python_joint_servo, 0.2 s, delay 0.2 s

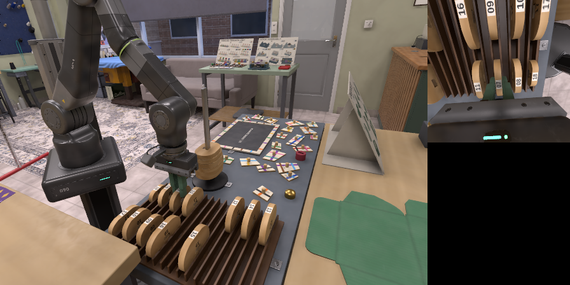R joints -39 42 94 0 44 -86, 461 242 57, -1 0 -100, -82 -58 0, 13. Torso joints 432. Base. Camera 998 94 464, -81 40 -43, 46 89 -5
arm.servo_j([-0.681, 0.734, 1.644, 0.006, 0.766, -1.506])
arm.gripper.move(0.013)
torso.move(0.432)
base.move(0.000, 0.000, 0.000)

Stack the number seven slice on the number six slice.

arm.servo_j([-0.681, 0.664, 1.627, 0.005, 0.853, -1.507])
arm.gripper.move(0.000)
